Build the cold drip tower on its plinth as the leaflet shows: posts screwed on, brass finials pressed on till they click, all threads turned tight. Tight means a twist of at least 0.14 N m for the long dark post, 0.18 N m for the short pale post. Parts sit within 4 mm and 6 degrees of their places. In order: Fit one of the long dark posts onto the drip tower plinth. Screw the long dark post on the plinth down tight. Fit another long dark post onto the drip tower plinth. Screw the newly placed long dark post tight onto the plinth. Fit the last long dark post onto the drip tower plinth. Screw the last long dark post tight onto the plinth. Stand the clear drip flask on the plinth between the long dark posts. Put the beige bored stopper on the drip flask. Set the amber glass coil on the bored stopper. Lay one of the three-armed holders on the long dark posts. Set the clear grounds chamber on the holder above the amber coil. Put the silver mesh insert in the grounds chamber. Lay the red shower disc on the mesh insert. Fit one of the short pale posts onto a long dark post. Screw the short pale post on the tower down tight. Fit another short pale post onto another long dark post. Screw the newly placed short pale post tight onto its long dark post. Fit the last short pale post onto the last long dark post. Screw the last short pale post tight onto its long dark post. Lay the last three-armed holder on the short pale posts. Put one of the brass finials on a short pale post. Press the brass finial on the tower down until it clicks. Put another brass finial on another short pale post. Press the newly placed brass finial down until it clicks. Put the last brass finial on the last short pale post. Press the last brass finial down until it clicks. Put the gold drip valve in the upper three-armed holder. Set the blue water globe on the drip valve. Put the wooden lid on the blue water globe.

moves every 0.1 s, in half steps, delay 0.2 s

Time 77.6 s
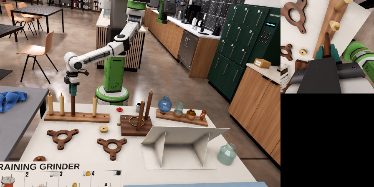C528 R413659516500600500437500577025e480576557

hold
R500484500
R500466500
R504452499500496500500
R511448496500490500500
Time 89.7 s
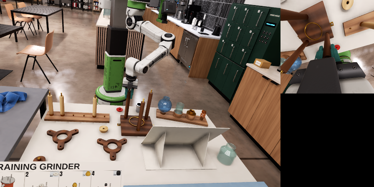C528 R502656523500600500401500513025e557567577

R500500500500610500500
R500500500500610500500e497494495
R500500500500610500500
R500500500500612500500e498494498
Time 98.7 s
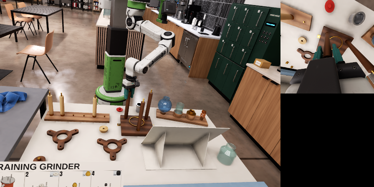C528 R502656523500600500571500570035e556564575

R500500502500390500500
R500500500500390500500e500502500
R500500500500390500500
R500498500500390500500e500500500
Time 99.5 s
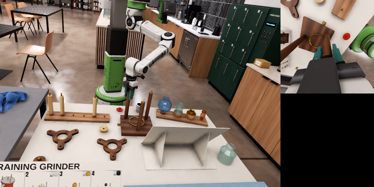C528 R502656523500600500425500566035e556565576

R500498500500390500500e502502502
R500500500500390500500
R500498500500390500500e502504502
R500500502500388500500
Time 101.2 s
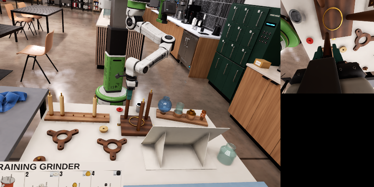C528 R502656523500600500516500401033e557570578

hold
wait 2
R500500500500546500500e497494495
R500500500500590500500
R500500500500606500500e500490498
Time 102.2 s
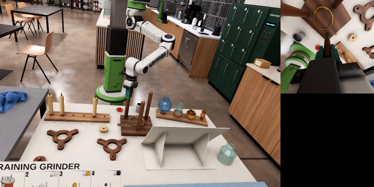C528 R502656523500600500447500415025e557568577

R500500502500608500500
R500500502500610500500e497492495
R500500500500610500500
R500500500500608500500e498494498
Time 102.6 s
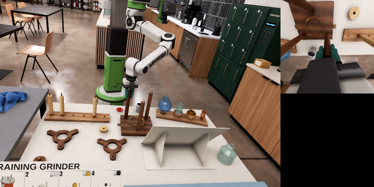C528 R502656523500600500402500480025e557567577

R500500500500608500500
R500500500500608500500e497494495
R500500500500608500500
R500500500500610500500e498496498
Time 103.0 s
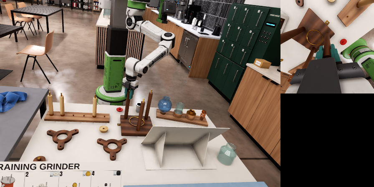C528 R502656523500600500418500557025e556565576

R500500500500610500500
R500500500500608500500e498494498
R500500500500608500500
R500500500500608500500e498496498
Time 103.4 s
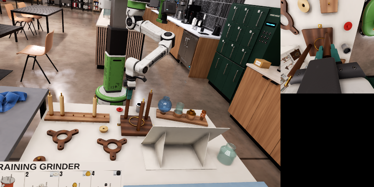C528 R502656523500600500485500599025e556565576

R500500500500606500500
R500500500500590500500e498494498
R500500500500572500500
R500500500500564500500
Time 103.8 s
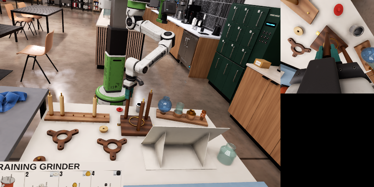C528 R502656523500600500559500581025e556564575

R500500500500564500500
R500500500500564500500e498496498
R500500502500564500500
R500500502500562500500
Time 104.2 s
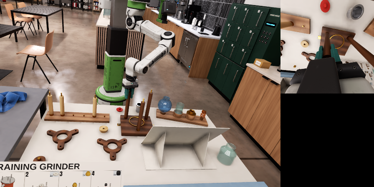C528 R502656523500600500590500543026e556564575

R500500502500558500500
R500500500500538500500e498496498
hold
hold
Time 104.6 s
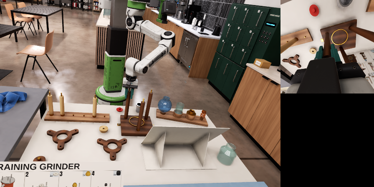C528 R502656523500600500600500501026e556563575

R500500500500502500500
hold
R500500500500502500517
hold
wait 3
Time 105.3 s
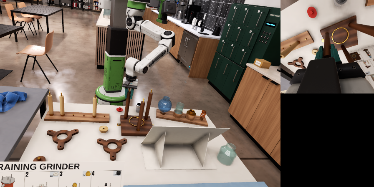C528 R502656523500600500600500494025e556563575

hold
hold
hold
R500482500
R500462500
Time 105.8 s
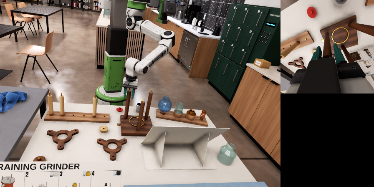C528 R502656523500600500600500494042e556563575

R506434501500494500500
R516412503500488500536
R532402501500478500500
R548406502502464500500e528434529
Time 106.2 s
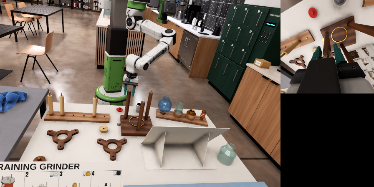C528 R502649523500600500600500495042e558558576

R566420503502450500500e532440538
R583434503500438500500e537456547
R597456504500430500500e538472551
R603474502500424500500e535482548
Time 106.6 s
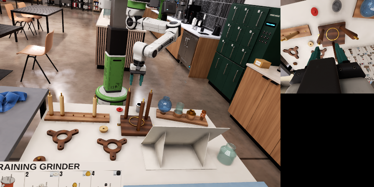C528 R512629523500600500598500521056e564545583

R599498502500428500500e529492543
R589518502500436500500e523504534
R568532503500450500500
R548540502500464500500
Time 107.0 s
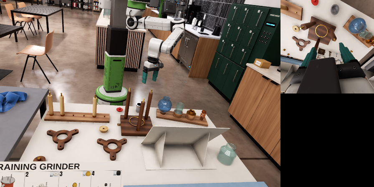C528 R533623524500600500573500568078e572541593

R524534500500480500500
R510526502
R504514501500498498500
hold
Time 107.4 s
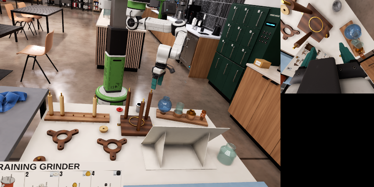C528 R544631524499600500551500586078e574546597

hold
hold
B501501500
B504501500
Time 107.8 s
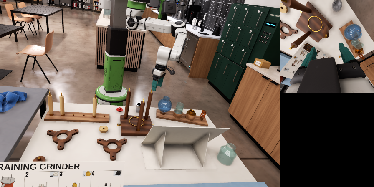C528 R545632524500600500550500586078e574547596

B507502500
B510504500
B513506500
B516507500
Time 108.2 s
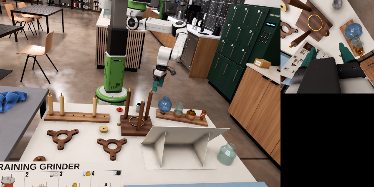C528 R546632522500600500550500586078e576547595

B519508500
B522510500
B525511500
B528511500
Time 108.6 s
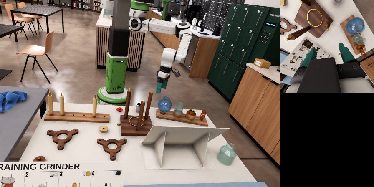C528 R553632516500600500550500586078e581547590

B530512500
B532514500
B534514500
B535514500
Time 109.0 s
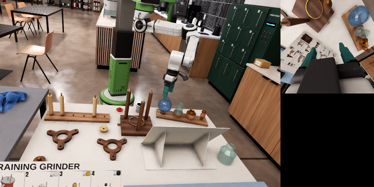C528 R563632507500600500550500586078e591547580

B536515499
B537516499
B538516500
B538516500
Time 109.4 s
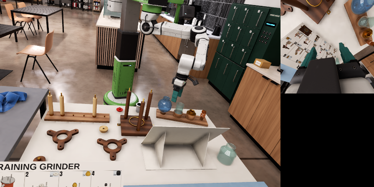C528 R574632494500600500550500586078e602547568

B538516500
B537515500
B536515500
B535515500
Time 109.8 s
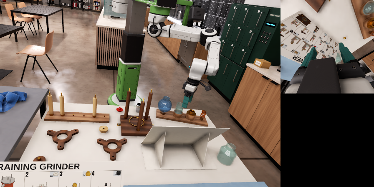C528 R588632481500600500550500586078e616547555

B534514500
B533514500
B530513500
B528512500
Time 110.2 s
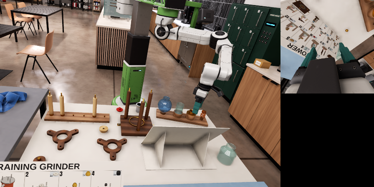C528 R599632469500600500550500586078e628547543

B526511500
B523509500
B520508500
B516507500
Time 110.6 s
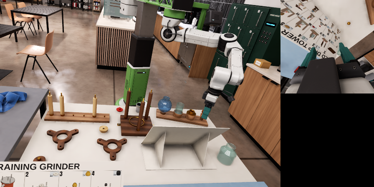C528 R609633460500600500550500586078e638547533

B513506500
B511504500
B507503500
B503502500
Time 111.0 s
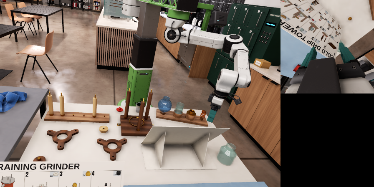C528 R614632455500600500550500586078e643547528

hold
hold
hold
R500496500
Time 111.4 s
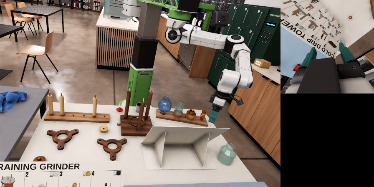C528 R615632454500600500550500586078e645547526

R502486500500496500500
R510474500500490500500
R532468501500472500500e500454510
R557470501500452500500e495434507
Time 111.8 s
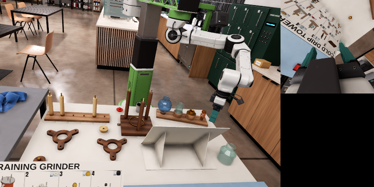C528 R616630454500600500549500587078e645546526

R579482501500432500500e493438507
R591502499500418500500e495464505
R595524499500414500500e498492500
R593540499500418500500e504522499
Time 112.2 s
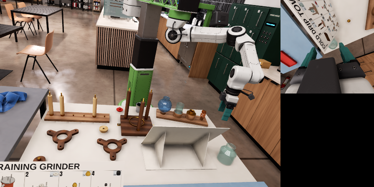C528 R629626454500600500510500599078e644535528

R585554500500424500500e508546499
R577568500498432500500e510564500
R563580500498444500500e510584502
R551588500500456500500
